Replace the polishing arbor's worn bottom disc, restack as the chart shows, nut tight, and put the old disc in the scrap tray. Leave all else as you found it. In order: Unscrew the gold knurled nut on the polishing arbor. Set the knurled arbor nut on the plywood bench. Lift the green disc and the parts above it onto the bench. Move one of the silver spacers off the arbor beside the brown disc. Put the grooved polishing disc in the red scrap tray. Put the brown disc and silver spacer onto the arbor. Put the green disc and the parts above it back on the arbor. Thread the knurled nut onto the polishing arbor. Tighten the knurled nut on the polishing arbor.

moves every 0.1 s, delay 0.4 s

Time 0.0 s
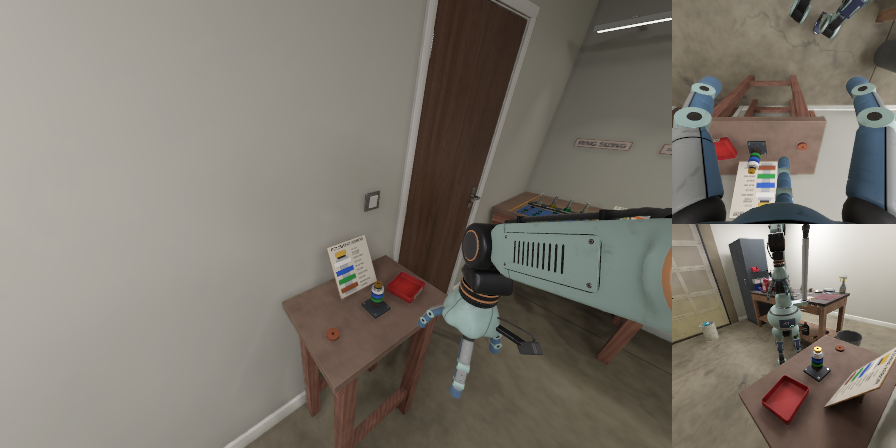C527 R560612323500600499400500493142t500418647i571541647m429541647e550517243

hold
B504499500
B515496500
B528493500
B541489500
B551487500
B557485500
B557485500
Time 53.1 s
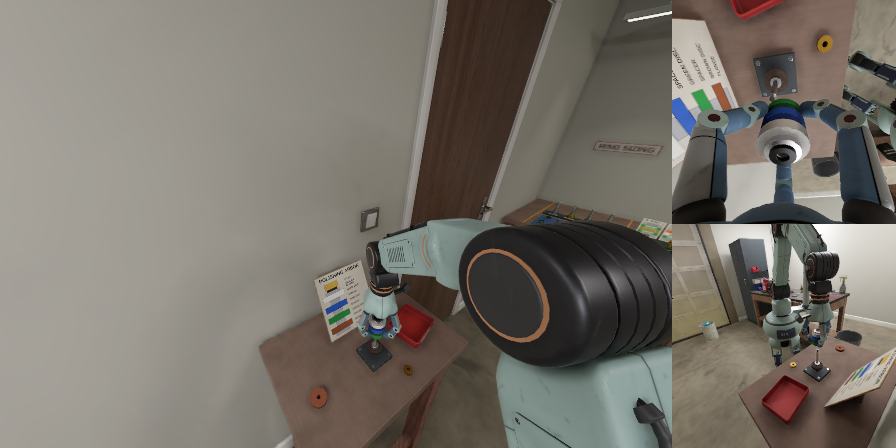C527 R527641356500600500494500400040t500471646i524514646m476514646e542532284

R492526477
R495533485
R497538492
R499538498
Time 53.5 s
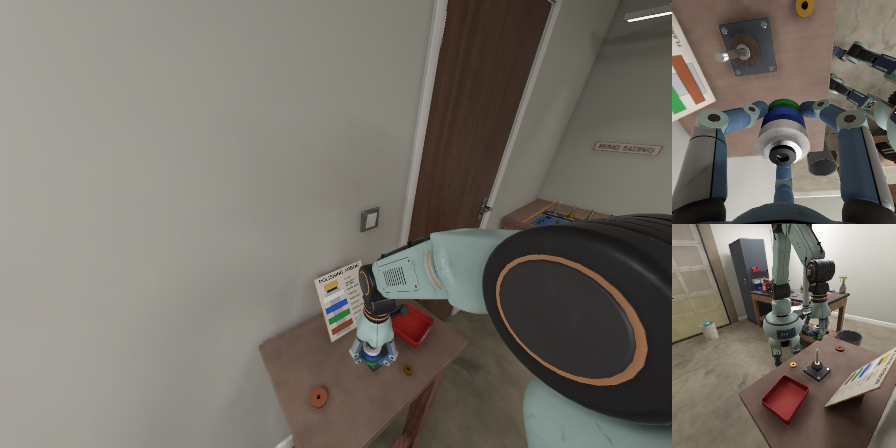C527 R520646338500600500496500400040t500471646i524514646m476514646e541527275

R500534500i486490494m515490493
R500528500
R500520500
R500513500
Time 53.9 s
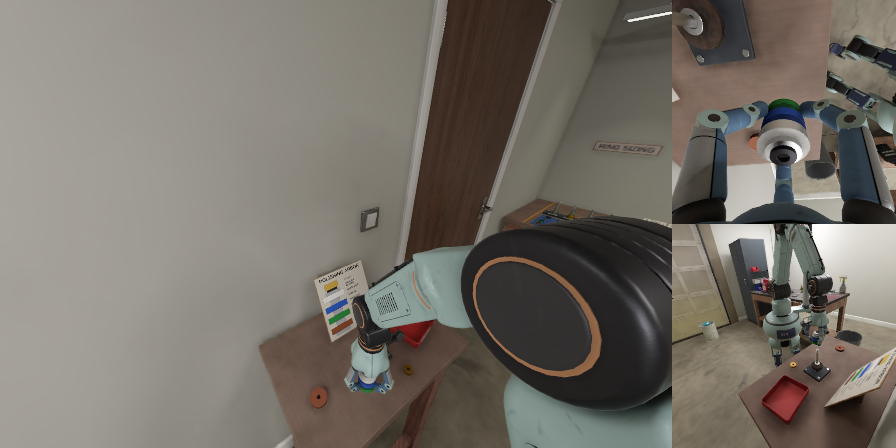C527 R518659332500600500497500400040t500471646i524514646m476514646e538530280

R500507500
hold
R500499500501500500500
R500499500
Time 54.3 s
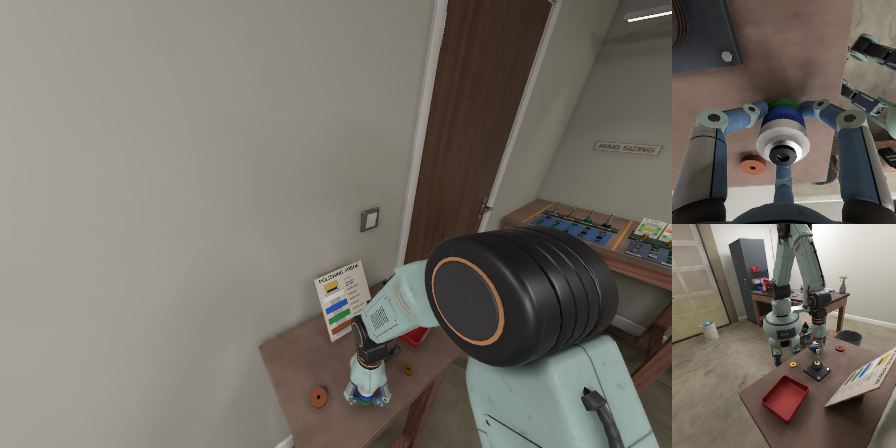C527 R518672332500600499496499400040t500471646i524514646m476513646e535537289

hold
hold
R500501500
hold
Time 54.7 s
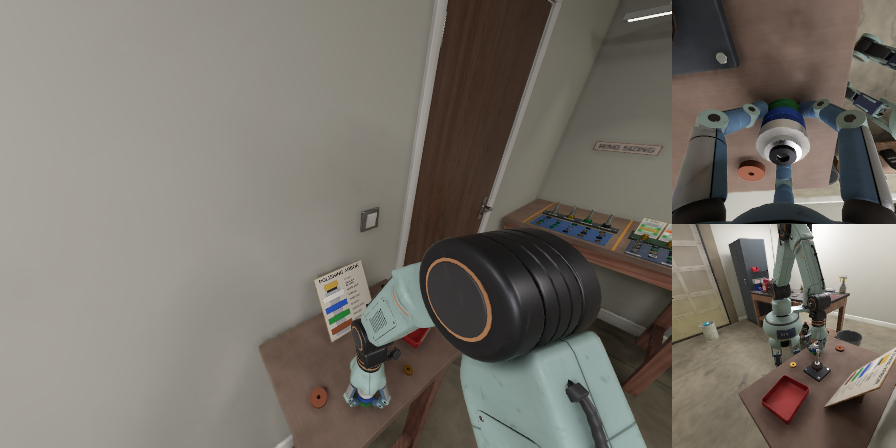C527 R518673332500600500496500400040t500471646i524514646m476513646e535537289

hold
Rt500510497i489493496m511492495
Rt500503499i496498499m504497499
Rt500499500i501501500m499501500
Rt500497500i503502500m497502500
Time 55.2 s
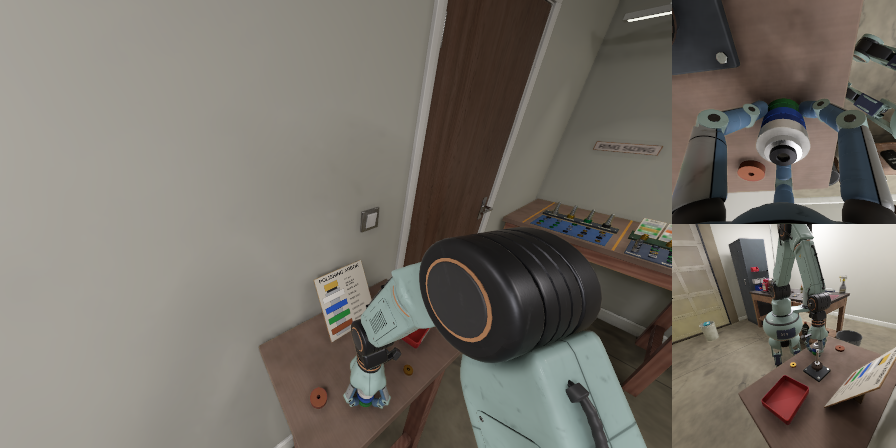C527 R518674332500600500496500400042t500470646i525514646m475514646e535537289

Rt500496500i504502500m496502500
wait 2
Rm498501500
R500499500
R500492500
R500483500i501501500m499501500
R500473500
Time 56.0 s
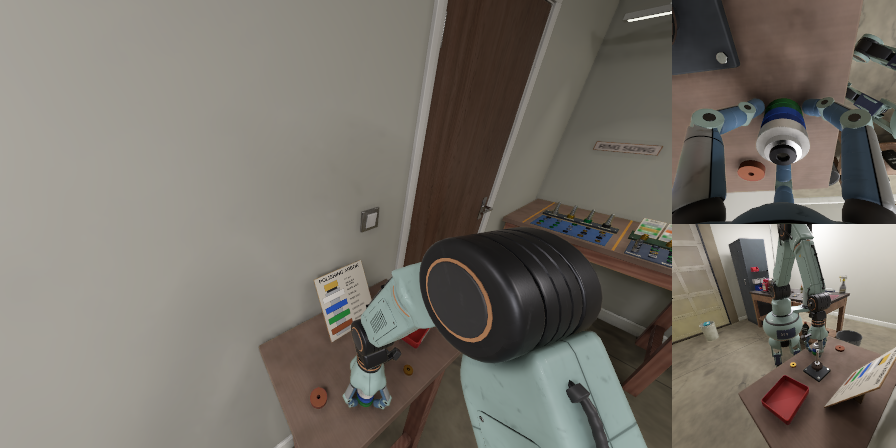C527 R518674332500600500496500400050t500466647i529516646m472516646e535537289

R500467500t500499500
R500470499i501501500
R500478500
R500488501
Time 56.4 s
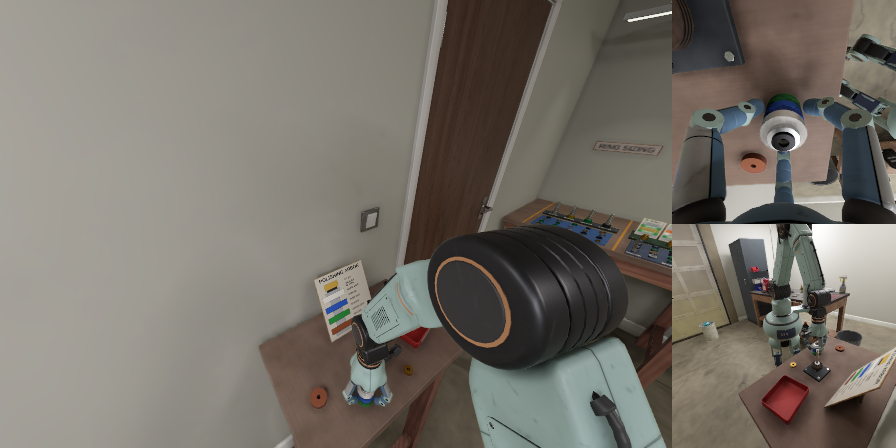C527 R518667332500600501496501400052t500466647i529517646m470517646e537533284

hold
R500500500
hold
R500499500t500506500i495497500m505498500
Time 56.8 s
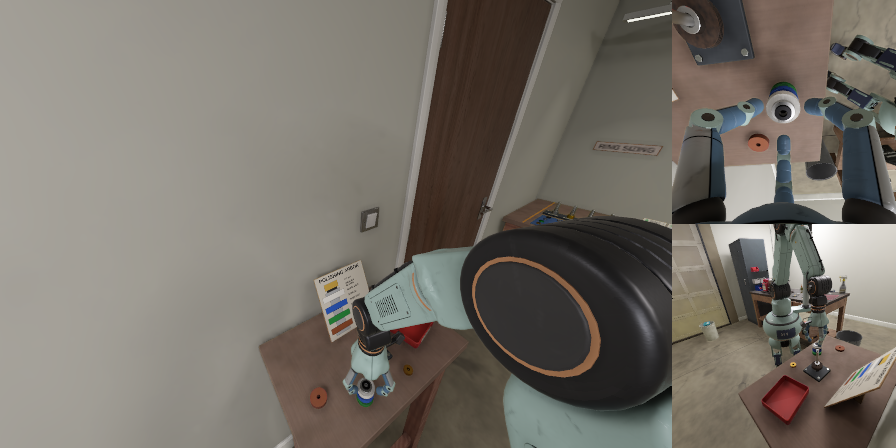C527 R518657332500600501496501400053t500465647i530518646m470517646e539529278

R501492504t500512500i490494500m510495500
R503483510t500512500m510494500
R508478522t500502500i498499500m502499500
R512476534t500506498i492496497m508495497
R515477542t500502499i498499499m502499499
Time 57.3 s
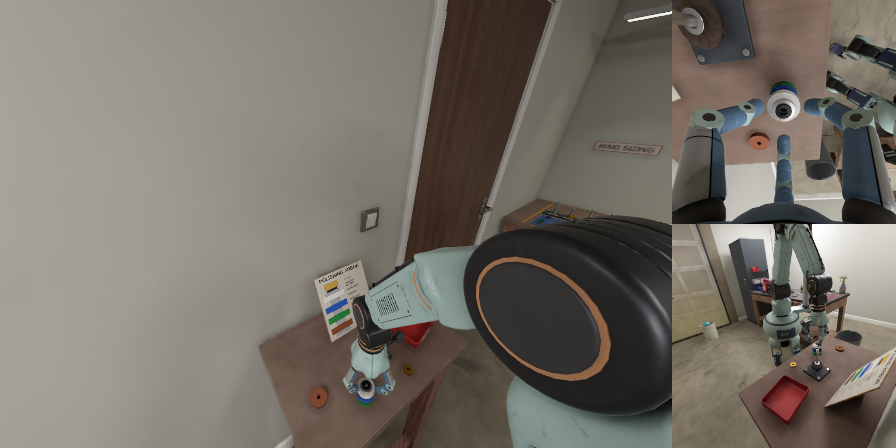C527 R518656332500600500496500400049t500468647i528516646m472516646e539529278

R515479543t500508498i492495497m508495497
R514484541t500510496i489493495m511493495
R512491535500499500500t500499501i501500502m499501502
R509502525t500499501i500500501m500500501
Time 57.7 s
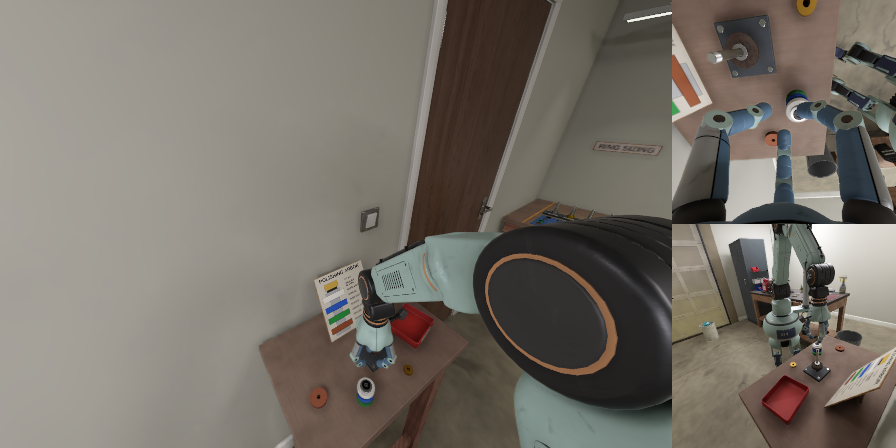C527 R523645347500600500496500400027t500478645i519511645m482511645e541530280

R505513514t500494503i506504504m493504504
R502526506
R500536501
R500539500
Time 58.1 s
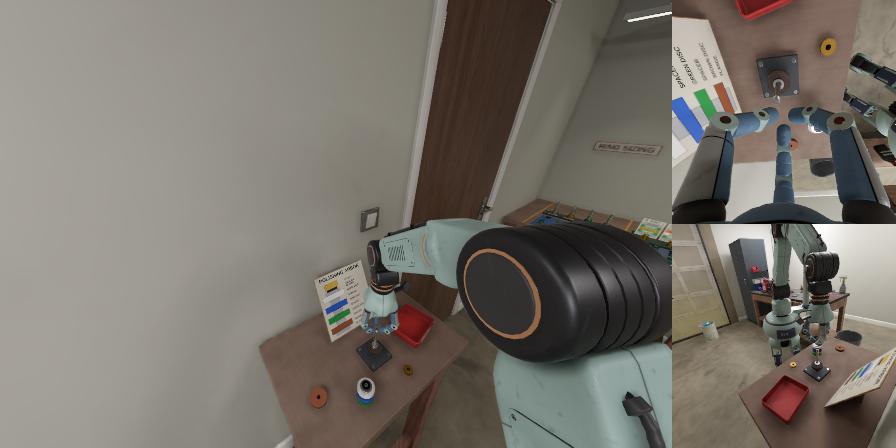C527 R528641362500600499497499400020t500481645i515509645m485509645e542535288

R500536500
R500526499t500499500
R500516499
R500508499
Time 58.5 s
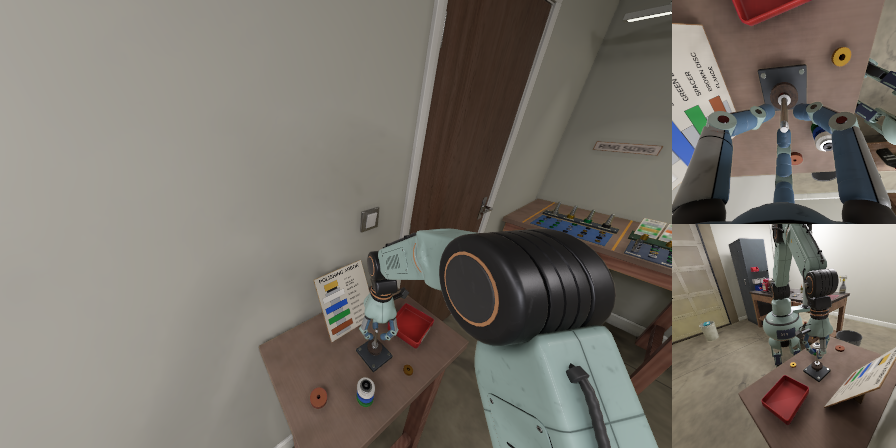C527 R529655363500600500497500400026t500479646i518511646m481511647e542541295

hold
hold
R500501501
R500501501500501500500
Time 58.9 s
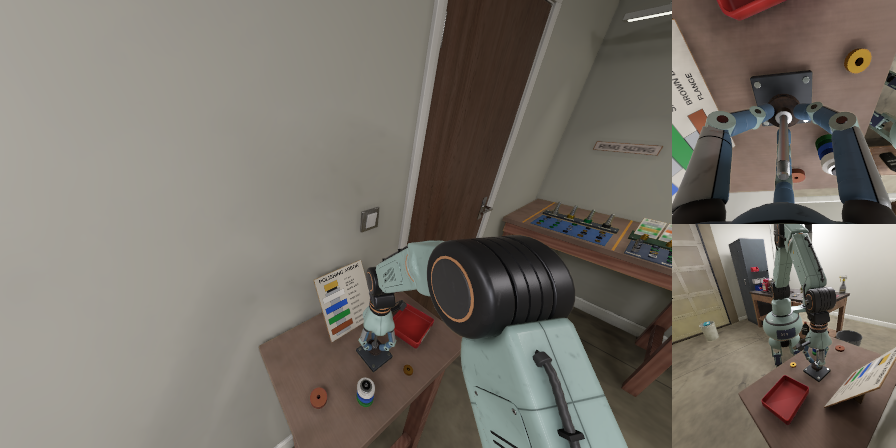C527 R529664363500600500497500400027t500478646i518511646m481511647e541544298

R500501500i501500500
hold
hold
Rt500504500i496498500m504498500
hold
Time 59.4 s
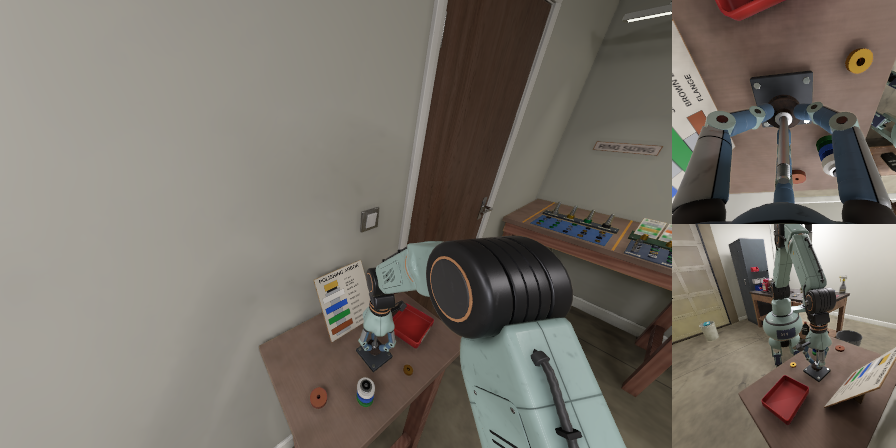C527 R529664363500600500496500400027t500478646i519511646m481511646e541544298

Rt500504500m504498500
Rt500504500i496498500m504498500
Rt500504500i497498500m504498500
Rt500502500i496497500m504497500
Ri498499499m502499499
Rt500505498i494496497m506496497
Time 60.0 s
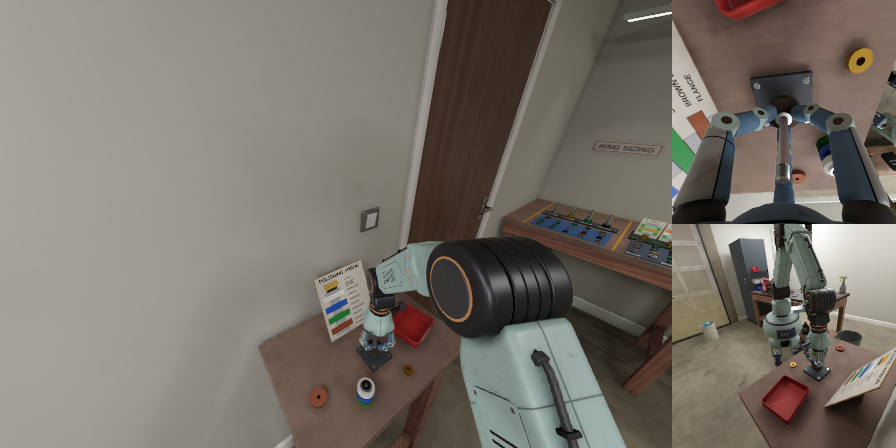C527 R529664363500600500496500400019t500482646i515509646m485509646e541544298

Rt500508496i490494494m510494494
Rt500509496i490494494m511494494
hold
hold
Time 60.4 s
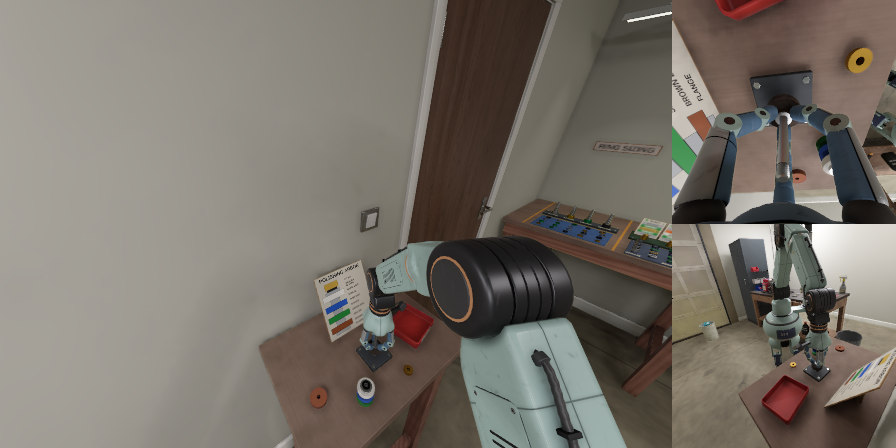C527 R529663363500600500496500400017t500483647i514508647m486508647e541544298

hold
hold
R500491500
R500481500
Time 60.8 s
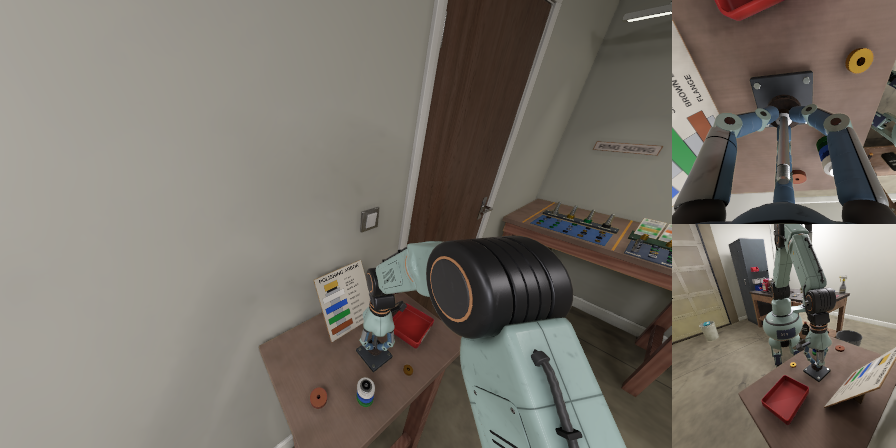C527 R529664363500600500496500400015t500484646i513508646m487508646e541544298

R499475500
R499473500
R500471500
R500472500
R499474499
